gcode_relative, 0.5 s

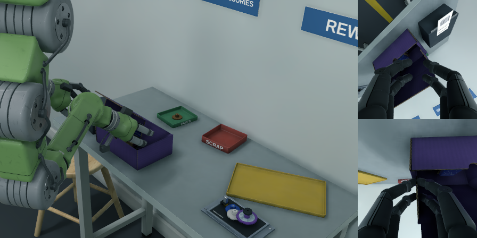R 444 -54 905, 78 3 -62, -5 100 0, 0, tips 18 -7 146, 18 6 146, -18 7 146, -18 -7 147. L 346 113 967, 80 4 -60, 35 77 53, 22, tips 18 19 146, 18 -19 147, -18 -19 146, -18 19 146. Base. Camera -231 -930 1581, 59 64 -48, 75 -66 5

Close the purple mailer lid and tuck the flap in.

T1 G91 G1 X0.3 Y0.1 Z-0.2
T2 G91 G1 X0.6 Y-12.7 Z19.2 A16.4 B0.1 C-11.0 S22.1
